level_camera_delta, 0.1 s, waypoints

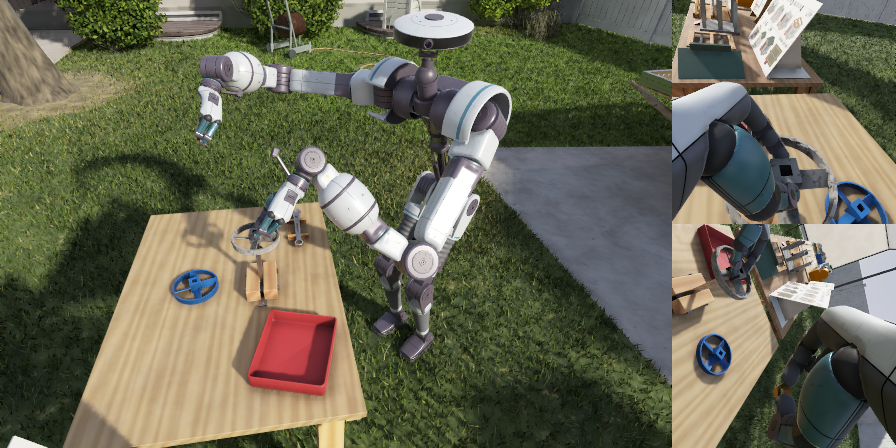R -433 545 1173, -50 82 -28, 38 -9 -92, 5, tips 25 39 133, 27 72 136, 9 56 78. L -224 696 911, -66 75 -6, -11 -1 99, 15, tips 20 -33 153, 23 -81 155, 9 -56 79. Base. Camera 1786, 0 59 81, 100 -1 0

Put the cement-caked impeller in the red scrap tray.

R500500500500499500495t501509496i502492495m500500500 L500500501500497500486t506487497i502515496m500500500 B500500500
